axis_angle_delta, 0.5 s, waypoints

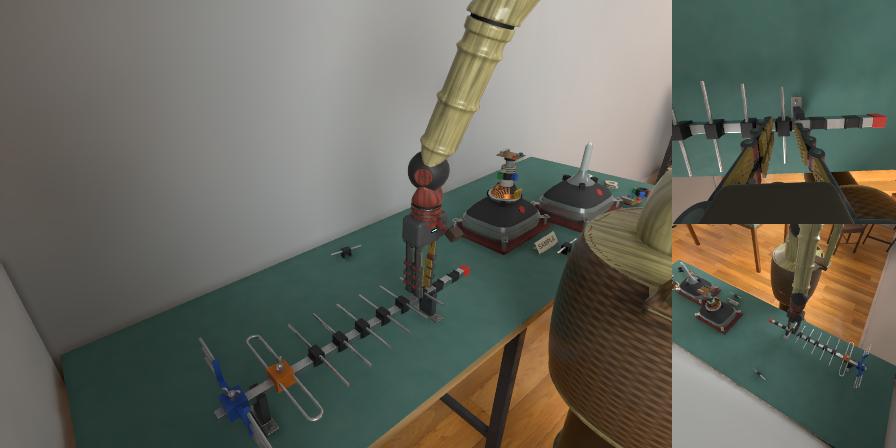R 415 233 867, 0 0 -100, 6 -100 0, 34. Base. Camera -126 794 1432, 75 -47 -47, -55 -83 -5

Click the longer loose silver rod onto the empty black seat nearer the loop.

position: -0.4 -4.9 2.8; rotation: 0.00 -0.01 -1.00 7.7
base: 0.0 0.0 0.0
